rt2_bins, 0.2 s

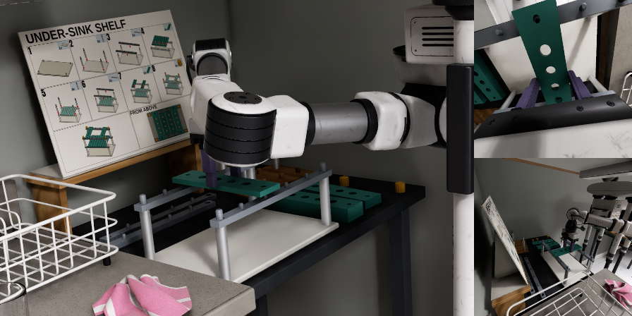R 628 97 1016, 0 0 -100, -1 100 0, 57. Base. Camera -320 1098 1406, 65 -72 -25, -75 -65 -9

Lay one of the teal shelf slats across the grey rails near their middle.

0 128 128 124 128 128 128 146 128 128 128
